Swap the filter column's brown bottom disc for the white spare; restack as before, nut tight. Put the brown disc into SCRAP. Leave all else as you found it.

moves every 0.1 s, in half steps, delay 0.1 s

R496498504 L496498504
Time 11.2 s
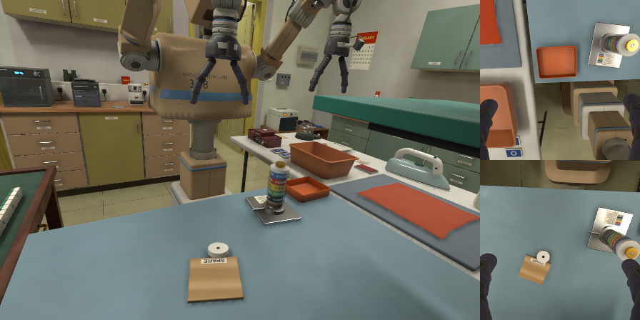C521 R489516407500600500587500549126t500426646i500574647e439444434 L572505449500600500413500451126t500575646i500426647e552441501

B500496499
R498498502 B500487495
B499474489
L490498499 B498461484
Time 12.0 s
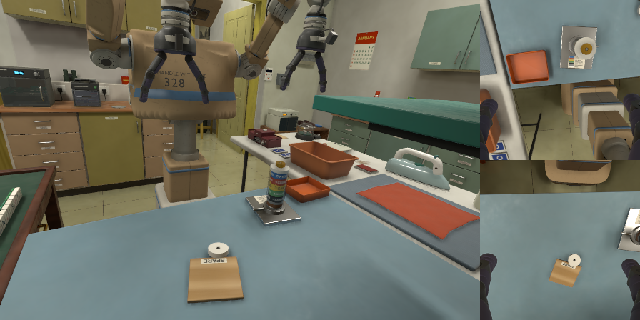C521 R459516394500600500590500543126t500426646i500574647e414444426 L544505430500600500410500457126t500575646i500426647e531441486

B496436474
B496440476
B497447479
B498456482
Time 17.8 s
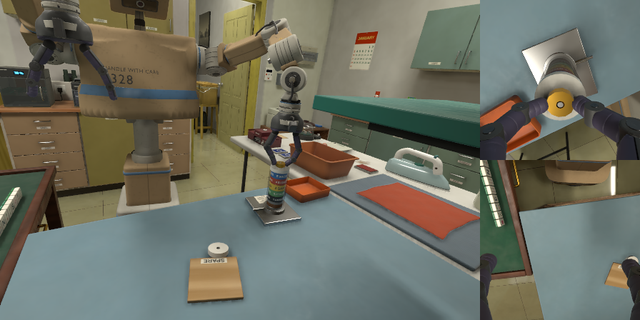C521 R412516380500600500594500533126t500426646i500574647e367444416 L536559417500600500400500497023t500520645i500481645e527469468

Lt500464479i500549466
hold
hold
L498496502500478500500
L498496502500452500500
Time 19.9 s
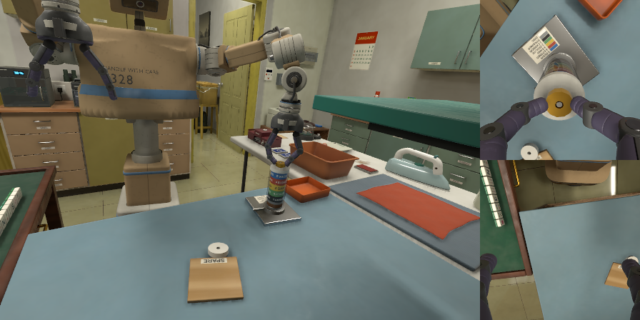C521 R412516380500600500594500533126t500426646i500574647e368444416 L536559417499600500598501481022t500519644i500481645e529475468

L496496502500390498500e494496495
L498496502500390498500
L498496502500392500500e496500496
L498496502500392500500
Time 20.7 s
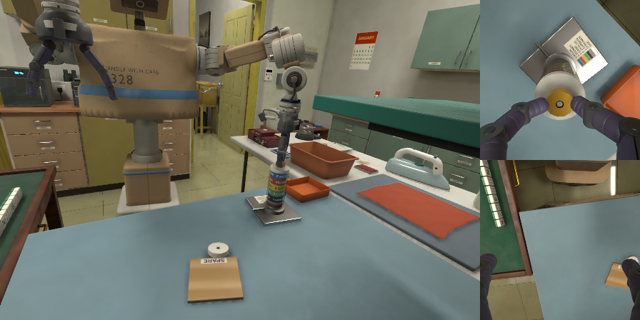C521 R412516380500600500594500533126t500426646i500574647e368444416 L536559417499600500521500598022t500519644i500481645e529474468

L498496502500392500500
L498496502498392500500e498502496
L498498502498390500500
L498496502500394500500e497506494
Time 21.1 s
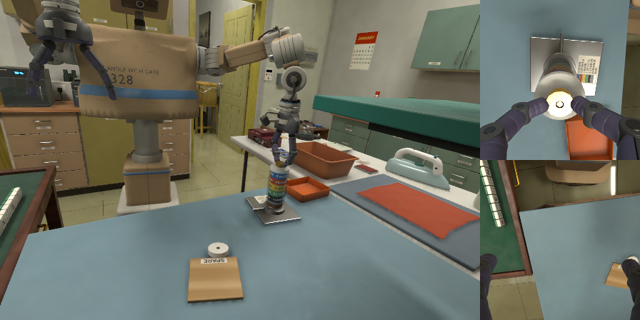C521 R412516380500600500594500533126t500426646i500574647e368444416 L536559417500600500446500584022t500519644i500481645e529474468

L498498502500408500500
L498496502500430498500
L498496502500460498500
hold
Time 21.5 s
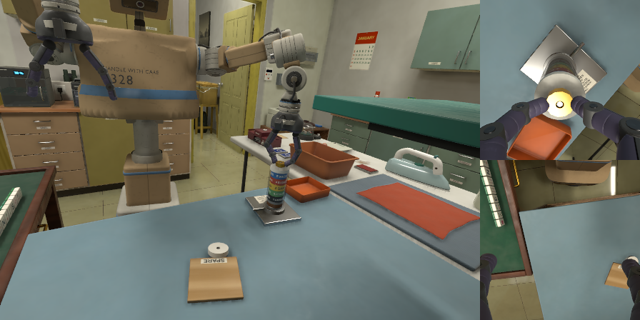C521 R412516380500600500594500533126t500426646i500574647e368444416 L536559417500600500408500539022t500519644i500481645e530476469

hold
Lt500468481i500547467
L496506504500502500500t500472484i500543470
L496506504500504500500t500481490i500533481
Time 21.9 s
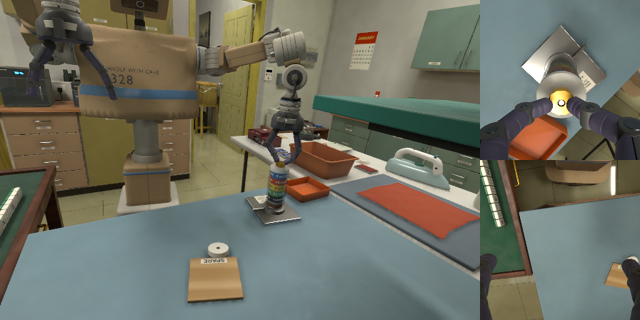C521 R412516380500600500594500533126t500426646i500574647e368444416 L537558417500600500407500536013t500515643i500485644e529476468

L496506504500508500500t500499500i500508497
L496506504500516500500t500513503i500489502
L496506504502528500500t500516504i500485503
L496506504502548500500t500518504i500482503
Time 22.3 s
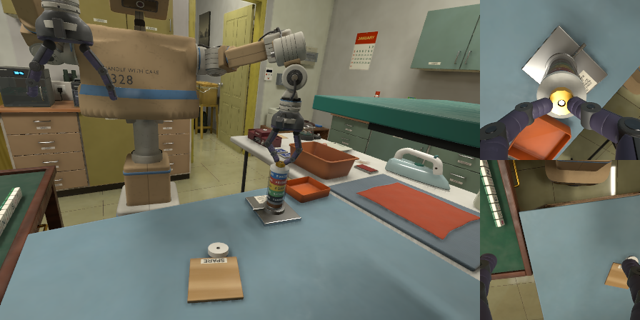C521 R412516380500600500594500533126t500426646i500574647e368444416 L537558417500600499410500543016t500516642i500483644e530475469

L495504506500570500500t500520505i500488502
L493506507500594500500t500521505i500497500e494488497
L495506508500610498500t500520504i500501500
L496498504500618500500t500499500
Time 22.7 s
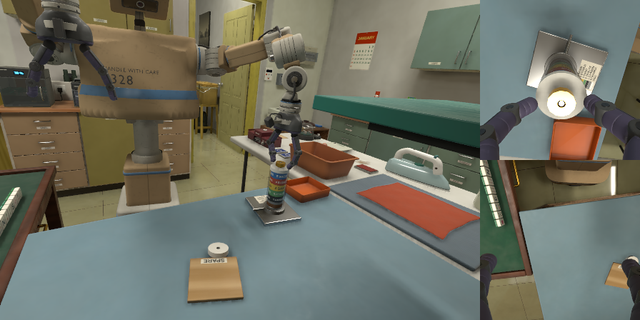C521 R413516380500600500594500533126t500426646i500574647e368444416 L537559417500600500445500583050t500536647i500469647e529474469

L496496502500614500500t500493499i500502500
L496496502500616500500t500491499
L496496502500616500500t500495499
L496496502500614500500e497504494
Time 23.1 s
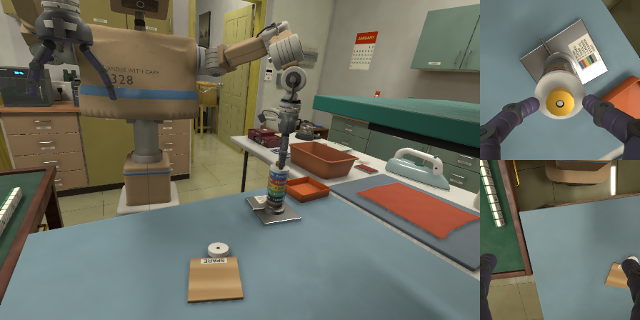C521 R412516380500600500594500533126t500426646i500574647e368444416 L536559417500600500525500597043t500531647i500471647e528471468

L496496502500614500500
L498498504500614500500
L498498504500614500500e497504494
L496496502498616500500
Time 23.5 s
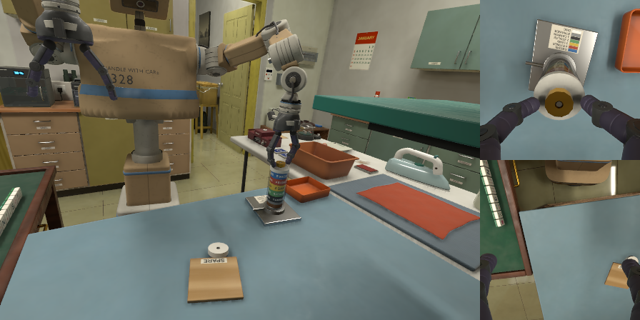C521 R413516380500600500594500533126t500426646i500574647e367444416 L537559417500600500588500548042t500529646i500471647e528470468

L496498502500616500500e497506494
L496496502500614500500e497510492
L498496502500616500500
L498498504500616498500e497504494
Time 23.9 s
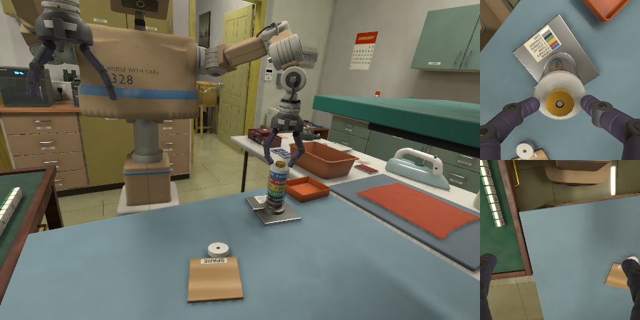C521 R412516380500600500594500533126t500426646i500574647e367444416 L536559417499600500594501466042t500529646i500471647e528471468

L496498504500616498500
L498498504500614500500e497504494
L498496502500616500500
L498496502500616500500e498506496
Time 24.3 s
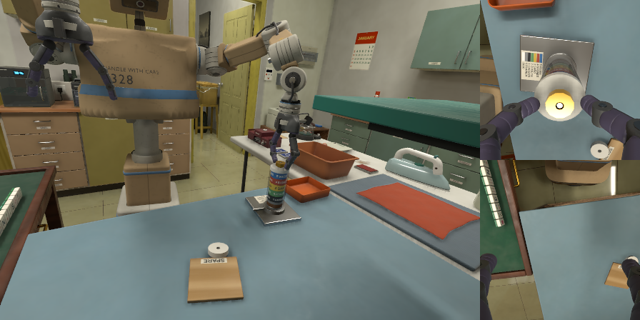C521 R412516380500600500594500533126t500426646i500574647e367444416 L536559417500600500548500412042t500529646i500471647e528470468

L496496502500614500500
L496498502500614500500e498506496
L496496502500616500500
L498496504500614500500e498506496
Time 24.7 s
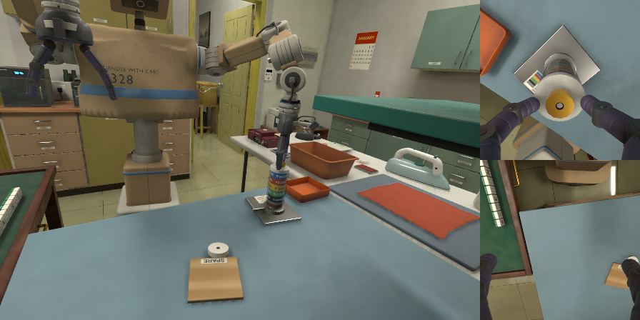C521 R412516380500600500594500533126t500426646i500574647e367444416 L536559417500600500458500409042t500529646i500471647e528470468

L498496504500616500500
L498498502500616500500e496502496
L496496502500612500500
L496498502500596500500
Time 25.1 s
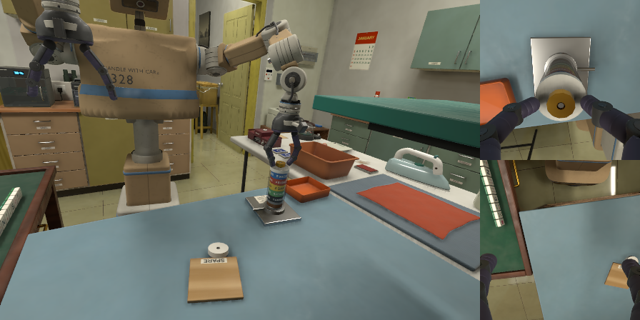C521 R412516380500600500594500533126t500426646i500574647e367444416 L537559417500600500404500471042t500529646i500471647e528470468

L496496502500574500500
L498496504500544500500
L498496502
hold
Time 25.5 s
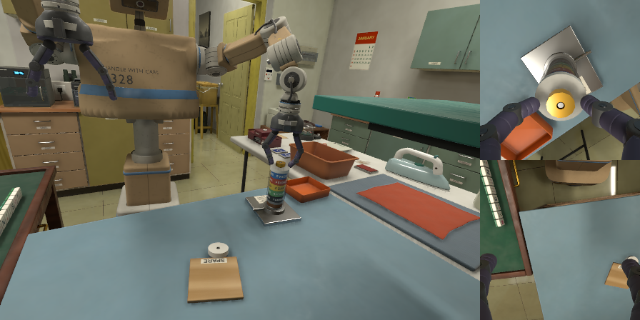C521 R412516380500600500594500533126t500426646i500574647e367444416 L537559417500600500401500515042t500529646i500471647e527468468

hold
L496496504500498500500t500494500i500507500
L496496504500496500500t500497500i500505499
L496496502500494500500t500489497i500517495
L496498502500494500500t500495500i500506500
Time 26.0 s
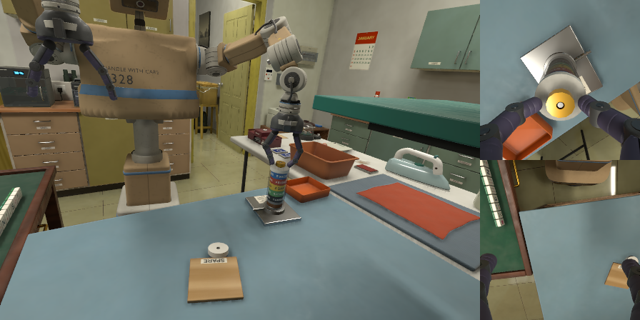C521 R412516380500600500594500534126t500426646i500574647e367444416 L536559417500600500401500514034t500526646i500475647e527468468

L496498502500492500500
L496496504500488500500t500497500i500506499
L498496504500474500500t500487495i500521491
L498498502500454500500t500479490i500534482
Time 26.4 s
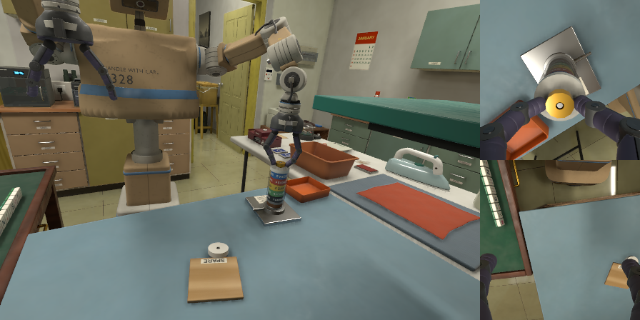C521 R412516380500600500594500533126t500426646i500574647e367444416 L536559417500600500400500508026t500522646i500479647e527469468

L496498502500424500500t500478489i500534481
L496496504500402498500t500476489i500535481
L496496504500392498500i500535482
L496496502500388500500t500477490
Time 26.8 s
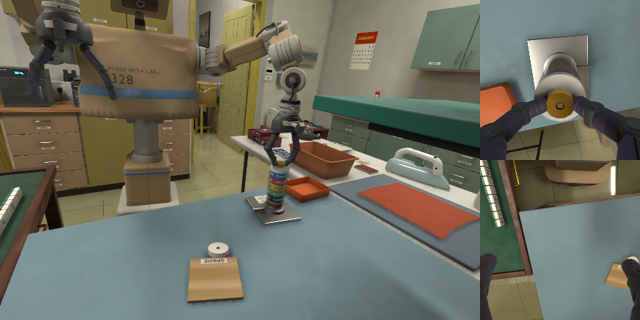C521 R413516380500600500594500533126t500426646i500574647e367444416 L536559417500600500408500460023t500520645i500481645e528471468

L496494502498390500500
L496496502500390500500e499512494
L496496502500390500500
L496496502500388500500e495502491
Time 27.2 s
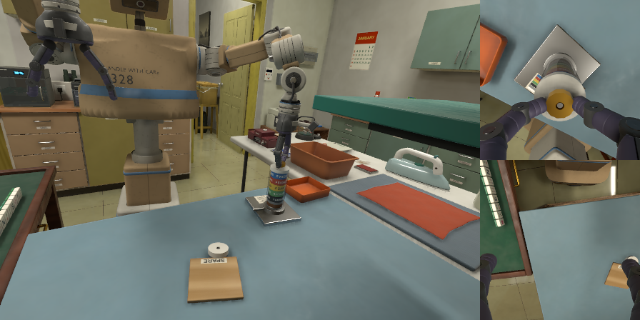C521 R413516380500600500594500533126t500426646i500574647e367444416 L536559417500600500455500410023t500520645i500481645e529474469

L496496502500392500500
L496494502500390500500e493496491
L496496502500390500500
L496496502500390498500e495500493
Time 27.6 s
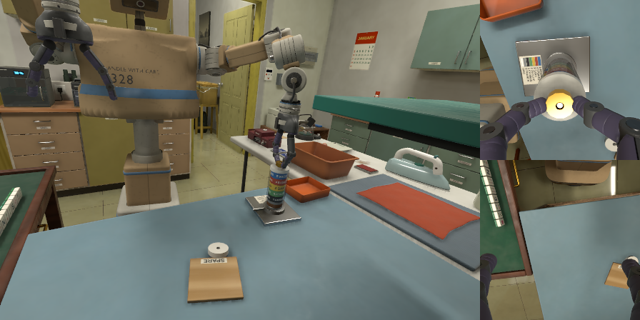C521 R413516380500600500594500533126t500426646i500574647e367444416 L536559417499600500542500409022t500520645i500481645e529474468

L496496502500390500500
L496496502500390500500e495500493
L498496502500390500500
L496494502500390500500e495498493
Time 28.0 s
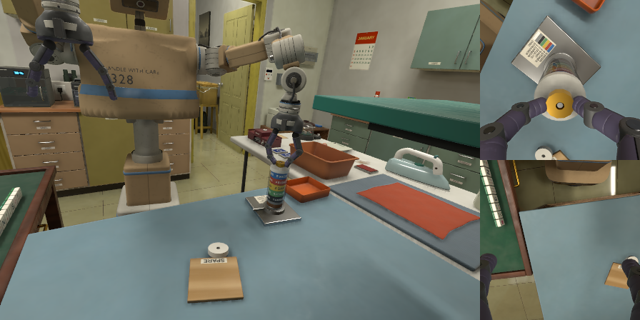C521 R413516380500600500594500534126t500426646i500574647e367444416 L536559417500600500594500466022t500520645i500481645e529474469

L496496502500388500500e495498493
L496496502500390500500
L498496502500388500500e497504494
L498496502500390500500
